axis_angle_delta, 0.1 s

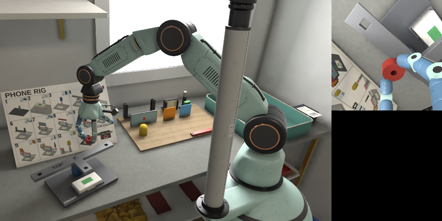R 426 409 146, -7 6 -100, -49 87 9, 93, tips 0 -118 122, 21 12 148, -20 11 147. Base. Camera -467 620 772, 75 -45 -48, -47 -88 8

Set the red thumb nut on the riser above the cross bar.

position: -2.3 4.4 -0.4; rotation: 0.15 0.05 0.99 11.7; gripper: 7.8; thumb: 0.0 0.0 0.0; index: -1.1 -0.2 -0.4; middle: 1.2 -0.1 -0.4
base: 0.0 0.0 0.0
